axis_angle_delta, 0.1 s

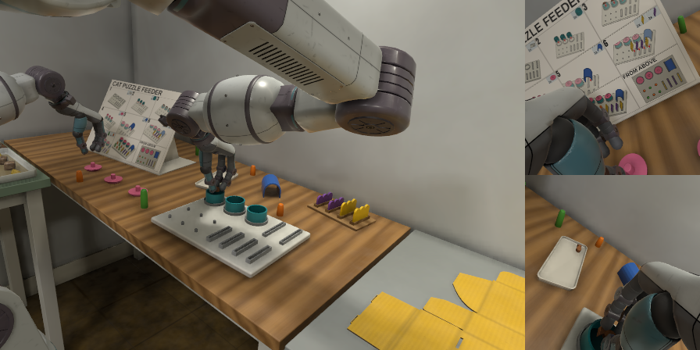R 561 -13 74, 2 0 -100, 99 -17 2, 5, tips 21 44 153, 34 70 154, 9 70 154. L 534 494 81, 1 0 -100, -100 -8 -1, 22, tips 21 -37 153, 34 -79 155, 9 -80 155. Base. Camera -222 -571 473, 83 44 -35, 49 -87 8

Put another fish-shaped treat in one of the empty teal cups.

right position: 0.0 0.1 0.1; rotation: -0.78 -0.10 0.62 0.1; gripper: 0.0; thumb: 0.1 0.5 -0.1; index: -0.1 -0.2 0.0; middle: 0.0 -0.2 0.0
left position: 0.0 0.0 0.0; gripper: 2.2; thumb: 0.0 0.0 0.0; index: 0.0 0.0 0.0; middle: 0.0 0.0 0.0
base: 0.0 0.0 0.0
